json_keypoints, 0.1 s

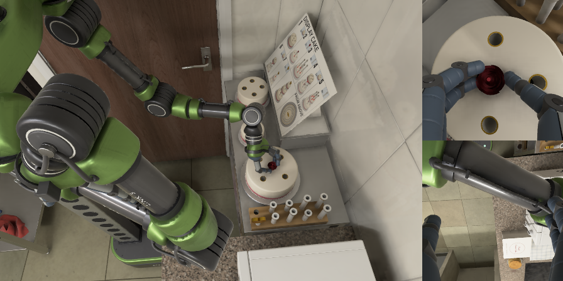R 229 -347 687, 0 0 -100, 100 0 0, 126, tips 0 -75 146, 12 74 147, -12 74 147. L 653 -62 119, 50 -28 -82, -70 -69 -19, 25, tips 0 21 145, 12 -18 145, -12 -23 147. Base. Camera 462 -544 1164, -3 51 -86, 99 -7 -8
{"right": {"points": [229.5, -346.9, 807.2, 156.1, -346.8, 687.4, 302.1, -346.8, 686.9], "thumb": [0.0, -74.9, 145.6], "index": [11.5, 73.6, 146.7], "middle": [-11.5, 73.6, 146.7]}, "left": {"points": [592.9, -28.8, 217.3, 637.8, -77.8, 114.9, 669.0, -46.9, 123.6], "thumb": [0.0, 21.1, 144.5], "index": [11.5, -18.0, 145.3], "middle": [-11.5, -23.4, 146.7]}, "base": [0.0, 0.0, 0.000]}

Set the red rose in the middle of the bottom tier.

{"left": {"points": [593.0, -28.8, 217.6, 643.0, -72.9, 116.7, 664.2, -51.9, 122.6], "thumb": [0.0, 19.1, 144.5], "index": [11.5, -17.0, 145.2], "middle": [-11.5, -20.4, 145.7]}, "base": [0.1, 0.1, 0.000]}
